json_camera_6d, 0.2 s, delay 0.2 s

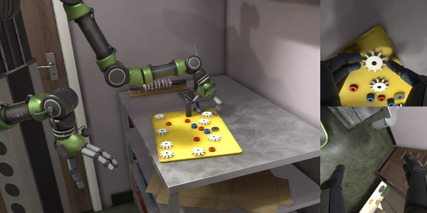R -187 199 924, 60 79 14, 74 -48 -48, 126, tips 0 -75 146, 12 74 147, -12 74 147. L 219 30 1477, 7 92 39, 84 16 -51, 50, tips 0 34 131, 12 -33 132, -12 -33 133. Base. Camera 1435, -7 -92 -39
{"right": {"position": [-0.187, 0.199, 0.924], "rotation": [0.313, -0.391, 0.866, 0.736, -0.477, -0.481], "gripper": 0.126, "thumb": [0.000, -0.075, 0.146], "index": [0.012, 0.074, 0.147], "middle": [-0.012, 0.074, 0.147]}, "left": {"position": [0.219, 0.030, 1.477], "rotation": [0.534, -0.365, 0.763, 0.843, 0.156, -0.515], "gripper": 0.050, "thumb": [0.000, 0.034, 0.131], "index": [0.012, -0.033, 0.132], "middle": [-0.012, -0.033, 0.133]}, "base": [0.000, 0.000, 0.000]}

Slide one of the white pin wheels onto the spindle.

{"right": {"position": [-0.187, 0.199, 0.924], "rotation": [0.313, -0.391, 0.866, 0.735, -0.477, -0.481], "gripper": 0.126, "thumb": [0.000, -0.075, 0.146], "index": [0.012, 0.074, 0.147], "middle": [-0.012, 0.074, 0.147]}, "left": {"position": [0.220, 0.038, 1.481], "rotation": [0.534, -0.366, 0.762, 0.843, 0.155, -0.515], "gripper": 0.035, "thumb": [0.000, 0.022, 0.129], "index": [0.012, -0.021, 0.130], "middle": [-0.012, -0.022, 0.130]}, "base": [0.000, 0.000, 0.000]}
